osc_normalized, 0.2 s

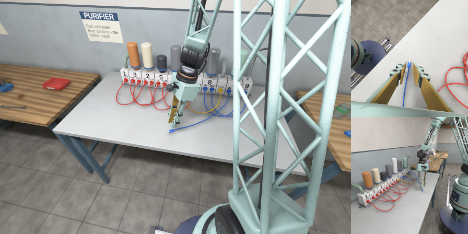R 557 -33 82, 0 26 -97, 100 -1 0, 27. Base. Head -24 45. Camera 54 177 651, 65 -29 -70, -41 -91 0

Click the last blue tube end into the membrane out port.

[0.000, -0.001, -0.130, 0.000, 0.000, 0.000, 0.69, 0.000, 0.000, 0.000, 0.000, 0.000]
